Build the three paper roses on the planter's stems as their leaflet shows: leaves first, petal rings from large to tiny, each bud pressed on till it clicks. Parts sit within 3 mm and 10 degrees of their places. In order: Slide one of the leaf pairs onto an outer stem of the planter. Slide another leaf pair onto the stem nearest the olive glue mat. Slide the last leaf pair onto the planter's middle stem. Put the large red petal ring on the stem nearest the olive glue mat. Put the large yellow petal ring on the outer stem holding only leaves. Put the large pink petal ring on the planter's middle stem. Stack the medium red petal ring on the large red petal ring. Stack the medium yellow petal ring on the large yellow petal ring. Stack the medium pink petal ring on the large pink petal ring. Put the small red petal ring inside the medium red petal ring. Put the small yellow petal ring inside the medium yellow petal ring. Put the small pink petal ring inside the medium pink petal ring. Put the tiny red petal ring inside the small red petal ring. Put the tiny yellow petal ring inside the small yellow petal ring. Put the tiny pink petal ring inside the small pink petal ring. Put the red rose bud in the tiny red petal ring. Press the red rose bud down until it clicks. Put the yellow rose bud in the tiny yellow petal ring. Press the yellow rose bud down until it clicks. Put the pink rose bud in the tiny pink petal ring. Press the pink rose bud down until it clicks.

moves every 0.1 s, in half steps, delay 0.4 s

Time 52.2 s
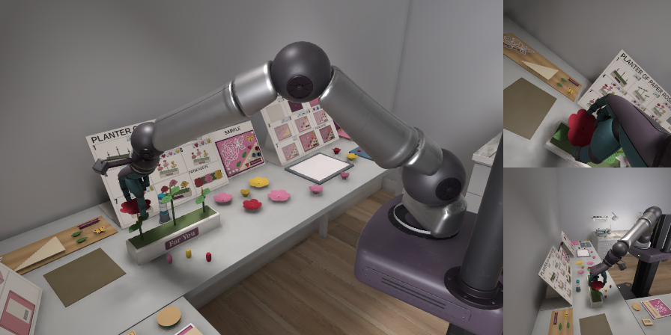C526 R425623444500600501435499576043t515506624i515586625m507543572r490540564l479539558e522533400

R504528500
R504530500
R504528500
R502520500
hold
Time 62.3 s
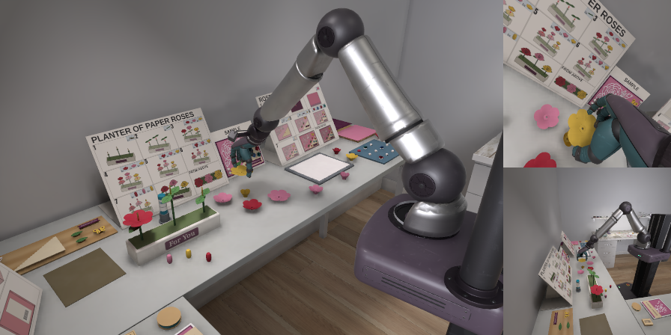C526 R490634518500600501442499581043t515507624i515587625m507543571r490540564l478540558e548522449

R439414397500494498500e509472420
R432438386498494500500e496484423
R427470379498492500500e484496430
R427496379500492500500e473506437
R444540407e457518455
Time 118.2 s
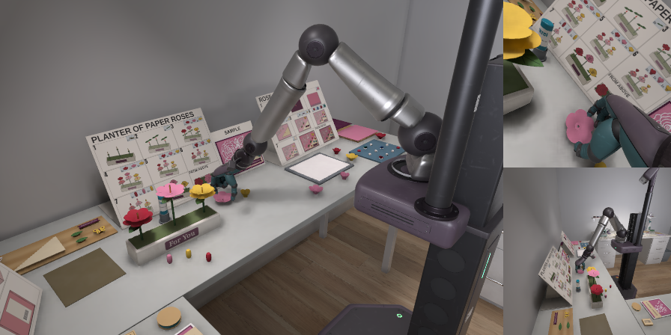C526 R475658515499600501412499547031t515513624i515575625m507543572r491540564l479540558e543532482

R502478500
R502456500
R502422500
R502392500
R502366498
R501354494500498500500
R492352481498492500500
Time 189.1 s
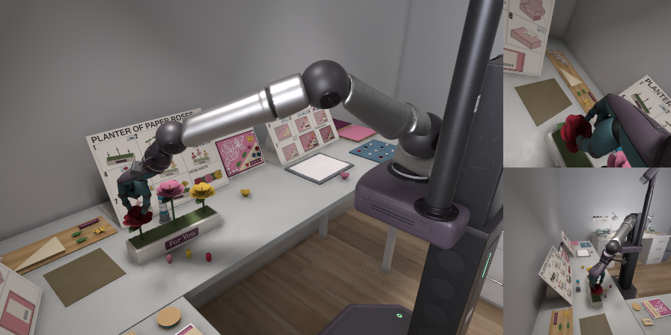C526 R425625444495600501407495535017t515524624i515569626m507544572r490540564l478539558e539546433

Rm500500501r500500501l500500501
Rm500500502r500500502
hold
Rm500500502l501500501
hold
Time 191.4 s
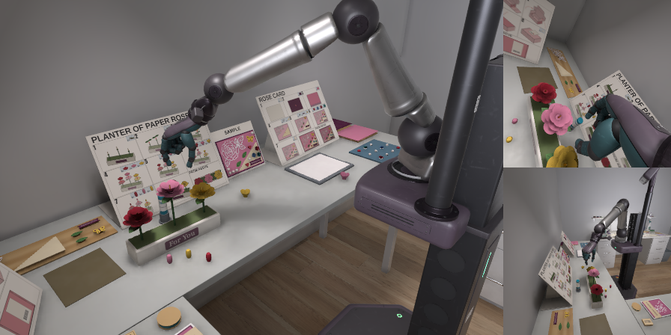C526 R450607472496600500401496516026t515518624i515576626m507543574r490540566l479539559e559515459

R577582585500488500500
R572596580500490500500
R570602578500490500500
R568604576500492500500
R568604574500492500500
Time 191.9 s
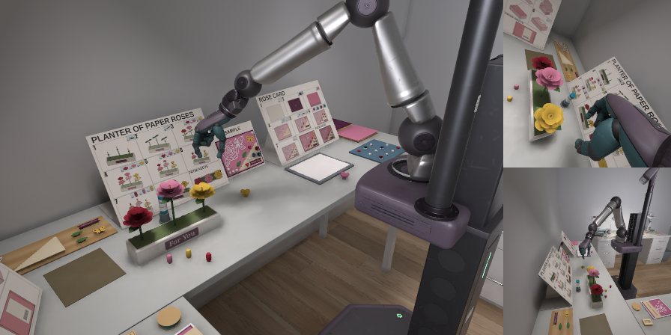C526 R470611494497600500400497504026t515518624i515576626m507543574r490540566l479539559e570510479

R565602569500494500500
R561594565500494500500
R550576554
R538558540500496500500
R523534525
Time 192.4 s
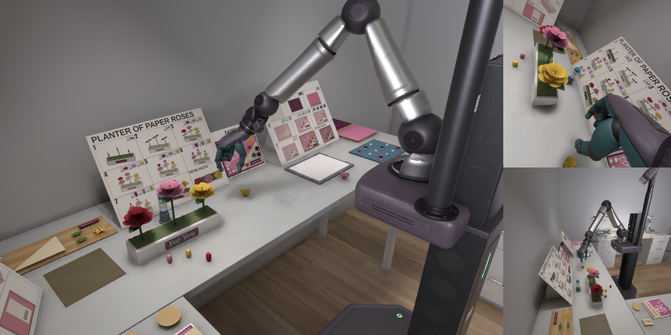C526 R483631510498600500400498497026t515518624i515576626m507543574r490540566l479539559e573517503

hold
hold
hold
hold
hold
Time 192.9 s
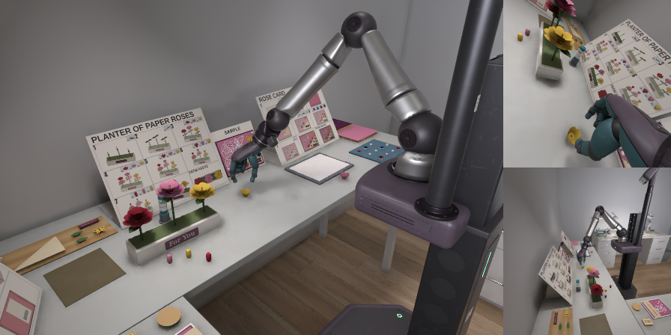C526 R493646520498600500400498494026t515518624i515576626m507543574r490540566l479539559e579528521

hold
hold
R502500500
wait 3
R502518498
R502536498
R502546498
R502542500
R502534500
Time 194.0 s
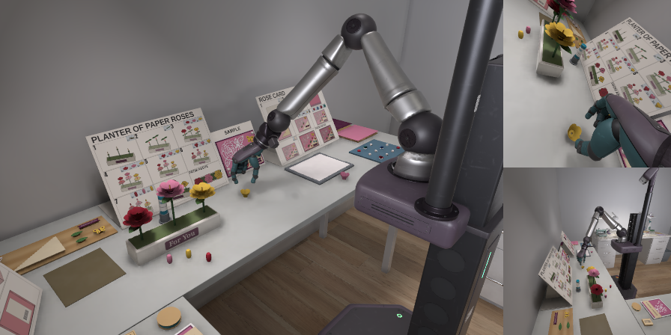C526 R493647520498600500400498494026t515518624i515576626m507543574r490540566l479539559e579529522

R502528500
R502520500
R502510498
hold
hold
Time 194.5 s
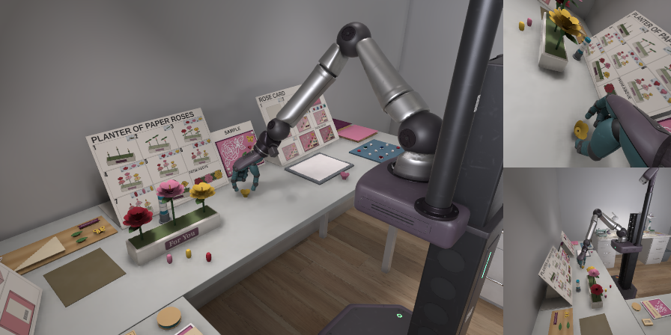C526 R493655520498600500400498494026t515518624i515576626m507543574r490540566l479539559e577535527

Rt500505500i500494500
R502500500
Rt500505500i500494500
Rt500504500i500494500
Rt500504500i500494500
Rt500501500i500496500
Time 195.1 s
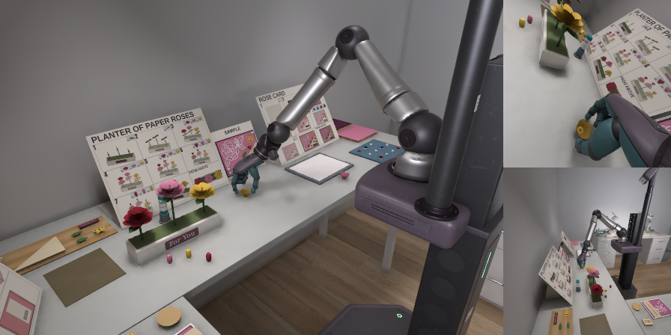C526 R493657520498600500400498494023t515520624i515573626m507543574r490540566l479539559e577537528

Ri500497499m500500499
Ri500498499m500500498r500500499l500500499
Rt500502499r500500498
Rm500500498l500500498
hold
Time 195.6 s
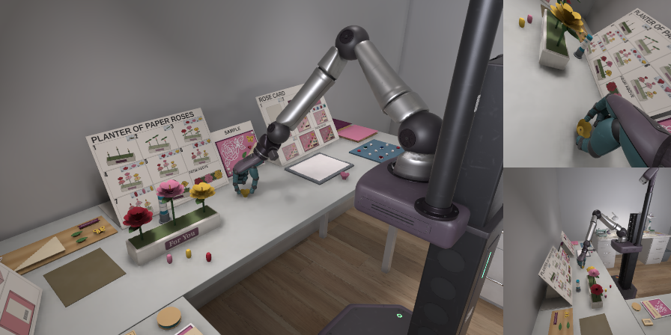C526 R493657520498600500400498494017t515523625i515568626m507543574r490540566l479539559e577537528

hold
R502482500
R502460500
R500428498
R497404492
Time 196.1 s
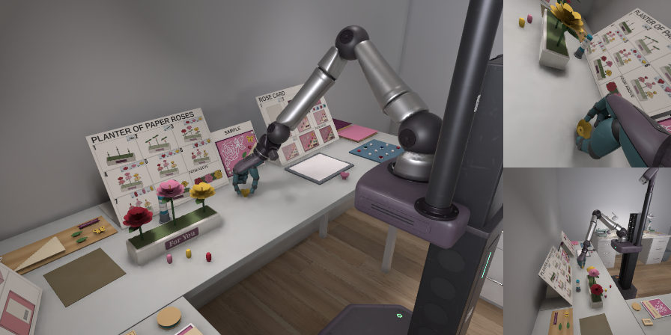C526 R493657520498600500400498494018t515523624i515567626m507544572r490540564l479539557e577537528

R488384481500504500500
R478376465500508500500
R468378446500514500500e487408362
R457384433500516500500e479418347
R452388422500520500500e475430338
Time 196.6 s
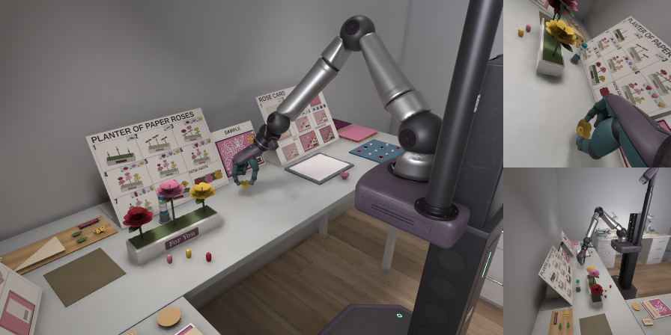C526 R493647520498600500400498494018t515523624i515567626m507544572r490540564l479539557e579530523

R448390420500520500500
R445394415500522500500
R441402411500524500500
R436422402500528500500e481488365
R431444392500530500500e472502368
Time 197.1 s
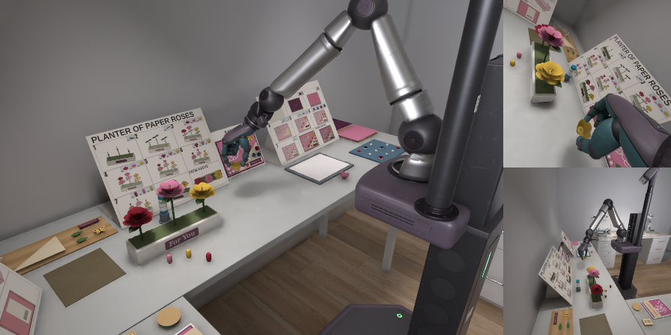C526 R485624509499600500400499504018t515523624i515567626m507544572r490540564l479539557e576513498

R428470385502534500500e458518367
R428494387502534500500e449532364
R444530409502526502500
R463560438502516502500
R483570468
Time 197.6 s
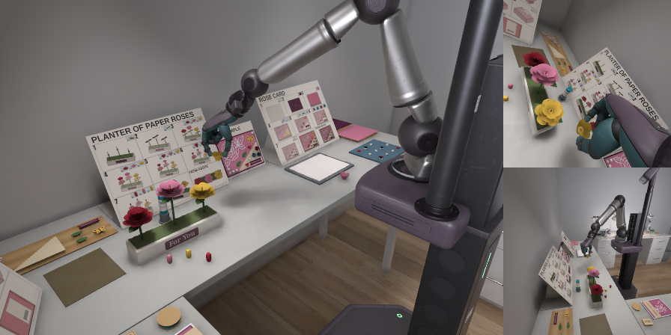C526 R472608491499600500402499521018t515523624i515567626m507544572r490540564l479539557e572508470

R493562487
R500540496
R502520498
hold
hold
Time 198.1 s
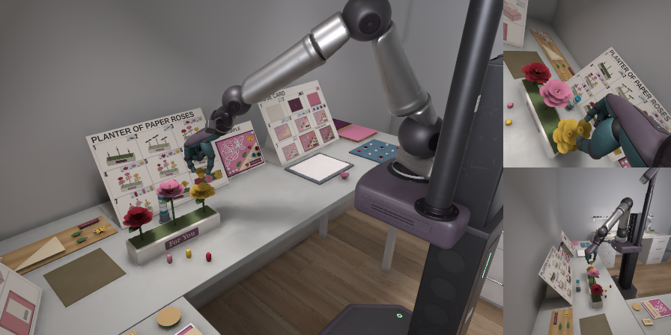C526 R463616477499600501406499535018t515523624i515567626m507544572r490540564l479539557e562514451

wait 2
R504504498500500502500
R506508499
R506512499
R504512498498500502500
R504512500
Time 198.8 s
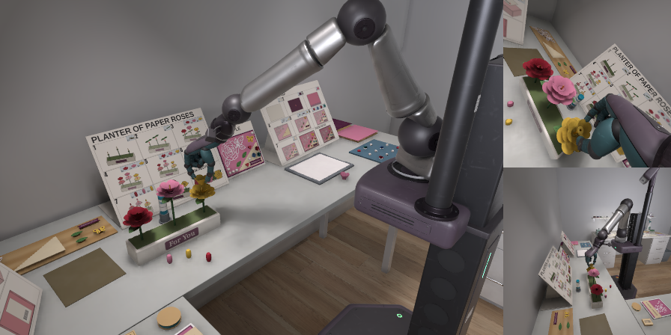C526 R462620476499600501406499535018t515523624i515567626m507544572r490540564l479539557e559516450

R504512500
R502514502
R502514500
R502512500
hold
